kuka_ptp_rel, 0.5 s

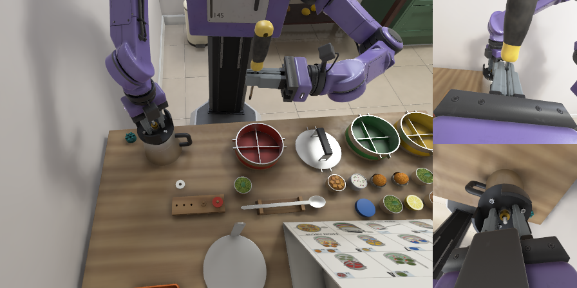R joints 148 -2 1 95 19 -62 -19, 535 -230 139, 0 0 -100, 59 -81 0, 30. L joints 62 47 126 102 132 55 -81, 505 21 299, -2 -100 -1, -100 2 0, 5. Torso joints 702. Base. Camera 896 -50 674, -50 -1 -87, -3 100 1

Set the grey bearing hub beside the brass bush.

R: PTP_REL {A1 0.01, A2 0.02, A3 0.00, A4 -0.10, A5 0.02, A6 -0.19, A7 0.07}
R: GRIP(0.0)
L: GRIP(0.0)
